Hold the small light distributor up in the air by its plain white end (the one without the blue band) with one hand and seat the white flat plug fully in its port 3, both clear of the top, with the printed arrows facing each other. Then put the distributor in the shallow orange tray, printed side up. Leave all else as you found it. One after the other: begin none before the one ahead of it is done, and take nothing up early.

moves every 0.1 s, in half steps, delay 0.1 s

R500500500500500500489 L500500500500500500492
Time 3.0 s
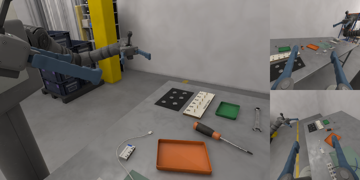C526 R466534342560550562569507428124e407557242 L495564455528507404404501472124e395576514

R506512501 L501502492504504499500
R515532504500498498477 L501506480510508496484
R526556508501494496500 L502512463517514493500
R534576511501492496482 L502516451523520490492
R541592514501492496500 L505520441526524488500
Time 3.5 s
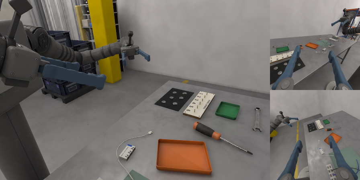C526 R470542343559549564571506430091e403564243 L496566450521514403402507479100e400573515

R545604515501492494488 L504522435530526487491
R541614514501492494500 L503524431532528487500
R534618511501490492488 L503524431534528486492
R526622508501490492500 L505524430534528486500
R515624506501490492489 L505524432534528486492
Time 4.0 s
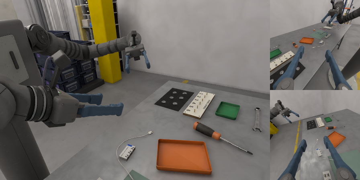C526 R478567346556545569576503436067e393578247 L497571434503536407402519504083e415564515

R509624505501490494500 L505524430534528486500
R505624503501492494500 L505524430534528486492
R502616502501494496500e446542519 L505524430534528486500
R500604502 L505522432534528486491
R500586500500498498500 L505522432534528486500
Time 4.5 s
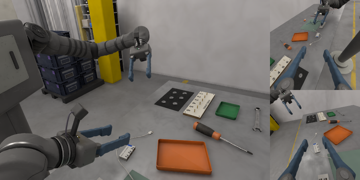C526 R479593347554542573580500440056e380588251 L498576419489560420408524531059e433561507

R500568500 L507522432534528486492
R500548498 L507524432534530486500
R500532500 L507522432534530486492
R500518500 L506522434534530484500
L505522432534528484492
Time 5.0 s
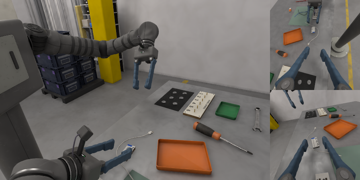C526 R479604347554542573581500441056e377591253 L499581404480579442421522557043e451556492

L508522434532528485500
L509522432532528487500
L508522434534528486500
L507522432534528484500e557462404
L508524434534528484500
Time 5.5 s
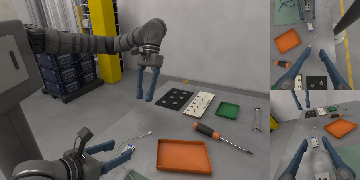C526 R479604347554542573580500441056e377591253 L501587389480593469438512577035e466548474

L508530434532528485500
L509544444528524487500
L505564459521518491500
L504572475513510494500
L500568490
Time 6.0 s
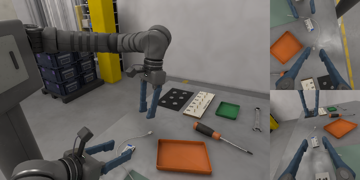C526 R479604347554542573580500441056e377591253 L502597378484598491452500588035e473544456

L499550496
L500534500
L500520500
hold
hold
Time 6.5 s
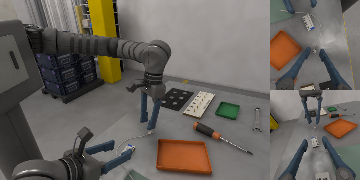C526 R479604347554542573581500441056e377591253 L502605377485599492452500588035e472548455

hold
hold
Re508482485
Re515464469
R500500500e520450460
Re520450462
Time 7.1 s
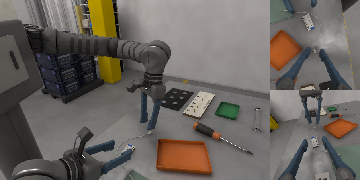C526 R479604347554542573580500441056e379586249 L502605377485599492452500588035e472548455

hold
R500500498
hold
hold
hold
R503508506500500500482
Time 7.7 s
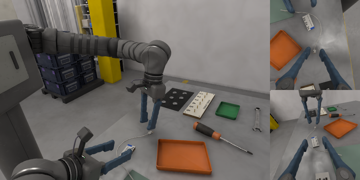C526 R479604347554542573580500441056e380582246 L502605377485599492452500588035e472548455

R506516513
R511526518
R513530520
R511530516
R506528513
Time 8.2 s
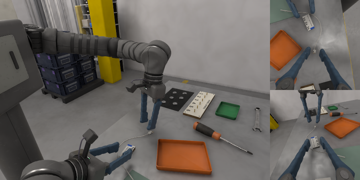C526 R482609350554542573581500441038e382586249 L502605377485599492452500588035e472548455

R503522508
R503516504
R502510500
R500506500
R500504500
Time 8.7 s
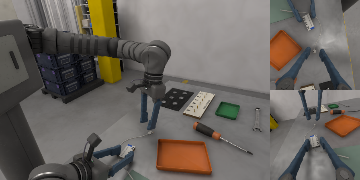C526 R482613351554542573581500441038e382587251 L502605377485599492452500588035e472548455

hold
R500500500502500500487
R500500500
hold
R500500500500500500500
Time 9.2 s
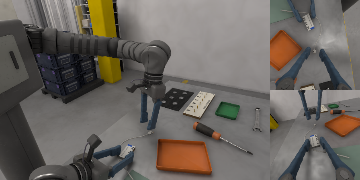C526 R482613351554542573581500441030e382587251 L502605377485599492452500588035e472548455

hold
hold
R500500500500500500495
R500500500500500500490
hold
hold
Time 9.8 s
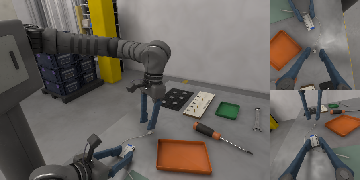C526 R482613351554542573581500441030e382587251 L502605377485599492452500588035e472548455

hold
R500490500
R500478500
R500458500
R498444498
R491434491500496500500
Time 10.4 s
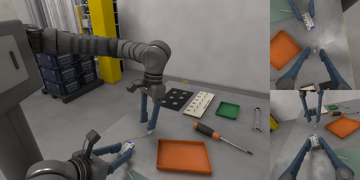C526 R482607351554542573581500441030e383586250 L502605377485599492452500588035e472548455

R483434484500494500500
R476444480500492500500
R474460480500492500500
R479474483e490466473
R486484488502494500500
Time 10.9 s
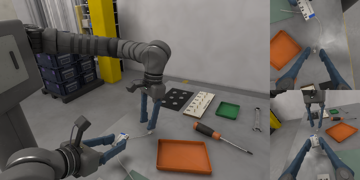C526 R477596347550542575583500444030e382578243 L502605377485599492452500588035e472548455

R493492493
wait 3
R500500500
hold
hold
L500512500500498500497e496514499
L500524500500496500495e494522499
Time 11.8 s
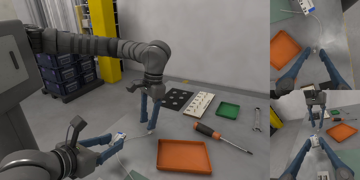C526 R476595346549542576584500446030e382576242 L502605377485599492452500588035e472548455

L500536500500494500500e492530499
L500540500500492500493
L500538500
L498534500
L500524500
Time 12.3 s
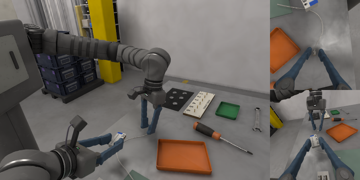C526 R476595346549542576584500446030e382576242 L502613377485598491449500586027e470554455

L500520500500500500495
L500514500
L500512498
L500508500500500500493
hold
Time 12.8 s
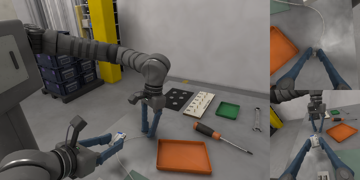C526 R476595347549542576584500446030e382576242 L502616377485599491448500586018e470555455

hold
L498508500500500500493
hold
hold
hold
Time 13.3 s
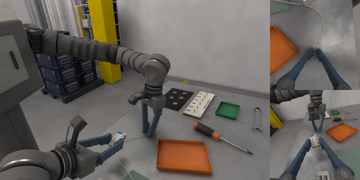C526 R476595346549542576584500446030e382576242 L502616377486599491448500586011e470555455

L498506500500500500495
hold
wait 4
L500498500
L500488500
L500474500
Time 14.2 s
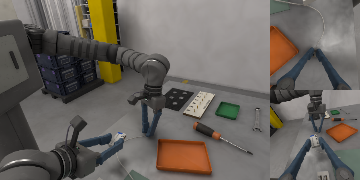C526 R477595346549542576584500446030e382576242 L502616377486599491448500586010e470555455

L500458498500498500500
L499450494500490500500
L496448490500482502500
L497460484500470502500
L495476481500462502500e499510492
